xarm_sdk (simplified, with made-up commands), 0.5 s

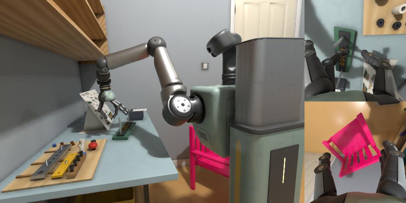R 485 -430 134, 0 0 -100, 0 100 0, 126, tips 0 -75 145, 23 74 147, 0 74 147, -23 74 147. L 399 509 136, -2 -6 -100, 25 97 -6, 29, tips 0 24 144, 23 -99 133, 0 -22 146, -23 -100 131. Base. Camera -491 492 338, 95 -26 -15, -27 -96 -6
right.set_servo_cartesian([485.0, -430.2, 133.8, 179.9, -0.1, -180.0])
right.set_gripper_position(850)
right.move_thumb(0.0, -75.3, 145.1)
right.move_index(23.0, 73.6, 146.7)
right.move_middle(0.0, 73.6, 146.7)
right.move_ring(-23.0, 73.6, 146.7)
left.set_servo_cartesian([398.7, 509.3, 135.8, -176.6, -0.2, 165.7])
left.set_gripper_position(196)
left.move_thumb(0.0, 24.4, 144.5)
left.move_index(23.0, -98.7, 132.5)
left.move_middle(0.0, -22.4, 146.4)
left.move_ring(-23.0, -100.2, 130.9)
base.move(0.0, 0.0, 0.0)

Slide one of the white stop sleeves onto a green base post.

right.set_servo_cartesian([485.2, -429.6, 133.9, 179.9, -0.1, -180.0])
left.set_servo_cartesian([346.1, 611.8, 105.9, -176.5, 0.0, 173.1])
left.set_gripper_position(197)
left.move_thumb(0.0, 24.3, 144.6)
left.move_index(23.0, -102.7, 129.0)
left.move_middle(0.0, -22.1, 146.4)
left.move_ring(-23.0, -102.0, 129.7)
